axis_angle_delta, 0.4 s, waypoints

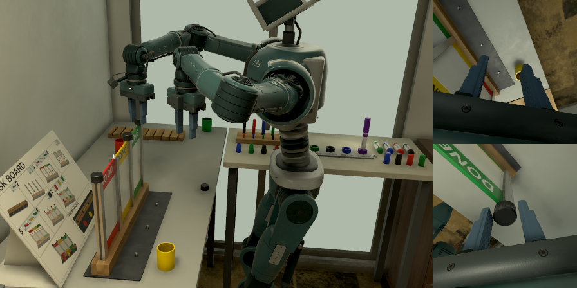R 497 65 285, -1 0 -100, 86 -52 -1, 36. L 312 248 319, 0 0 -100, -77 63 0, 44. Base. Camera 136 1433 763, 7 -93 -37, -100 -9 3

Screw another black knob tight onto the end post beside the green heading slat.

right position: 0.0 0.0 0.0; rotation: 0.01 0.00 1.00 52.8
left position: 0.0 0.0 0.0
base: 0.0 0.0 0.0
